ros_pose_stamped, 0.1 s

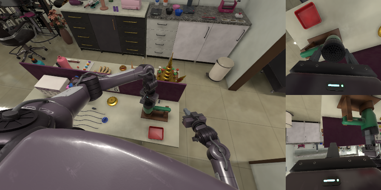R 509 -96 236, 74 45 -50, -51 86 0, 0. L 507 143 177, 0 0 -100, 21 98 0, 73. Base. Camera 121 27 884, 51 21 -84, 38 -93 0
right_pose: {position: {x: 0.5090, y: -0.0963, z: 0.2357}, orientation: {x: -0.230, y: 0.834, z: 0.135, w: 0.483}}
right_gripper: {position: 0.0000}
left_pose: {position: {x: 0.5074, y: 0.1431, z: 0.1771}, orientation: {x: -0.105, y: -0.994, z: 0.000, w: 0.001}}
left_gripper: {position: 0.0734}
base: {forward: 0.0000, left: 0.0000, turn_left: 0.000}

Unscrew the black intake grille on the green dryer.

right_pose: {position: {x: 0.5091, y: -0.0965, z: 0.2356}, orientation: {x: -0.230, y: 0.834, z: 0.135, w: 0.483}}
left_pose: {position: {x: 0.5072, y: 0.1426, z: 0.1772}, orientation: {x: 0.073, y: -0.997, z: 0.000, w: 0.001}}
left_gripper: {position: 0.0636}
base: {forward: -0.0001, left: -0.0001, turn_left: 0.000}
